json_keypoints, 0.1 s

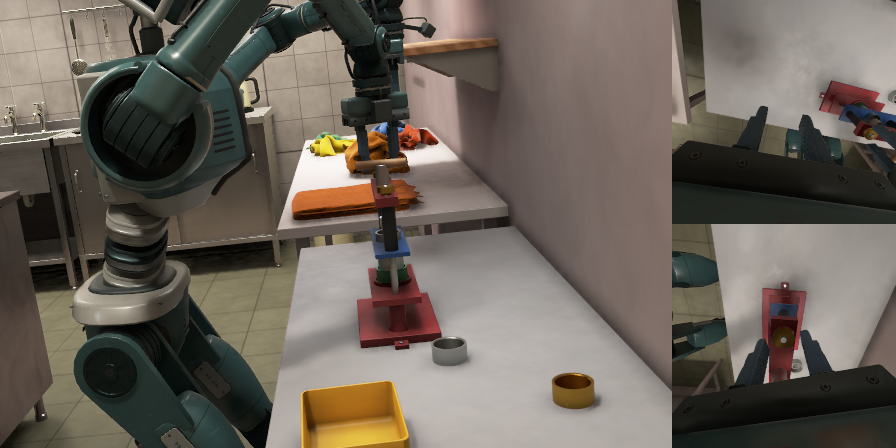R 385 67 276, 0 -1 -100, 96 30 0, 42. L 436 292 366, 0 0 -100, 0 -100 0, 42. Base. Camera 320 -1335 496, -2 97 -22, 99 -1 -11
{"right": {"points": [384.6, 67.8, 396.3, 354.9, 57.9, 276.4, 414.3, 76.2, 276.3]}, "left": {"points": [435.7, 292.3, 486.0, 435.6, 261.0, 366.0, 435.6, 323.2, 365.9]}, "base": [0.0, 0.0, 0.000]}

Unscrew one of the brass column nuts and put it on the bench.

{"right": {"points": [384.7, 68.8, 387.7, 354.8, 58.4, 267.9, 414.2, 76.7, 267.6]}, "left": {"points": [435.5, 292.2, 486.3, 435.5, 260.9, 366.3, 435.5, 323.2, 366.3]}, "base": [-0.1, -0.2, 0.000]}
